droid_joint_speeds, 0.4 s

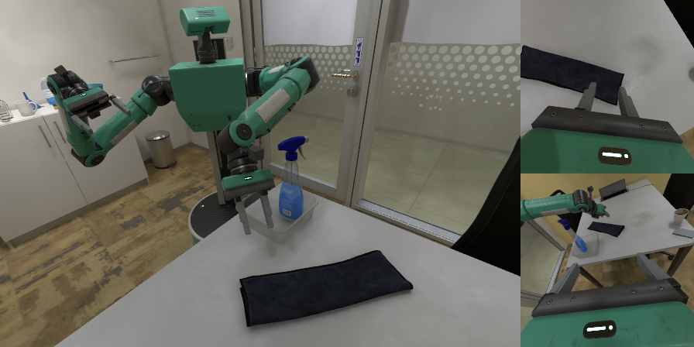R joints 44 45 -4 121 -93 82 5, 560 -246 1102, 53 72 -44, 75 -64 -16, 110. L joints 104 16 -117 60 -105 57 68, 880 169 933, 62 17 -76, 26 -97 -1, 42. Torso joints 519. Camera 1304 172 1322, -86 2 -51, 6 100 -6

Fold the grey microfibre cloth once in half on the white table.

[0.00, 0.00, 0.00, 0.00, 0.00, 0.00, 0.00, 0.00, -0.26, -0.24, -0.06, -0.11, -0.21, -0.09, 0.31, 0.62, 0.000]
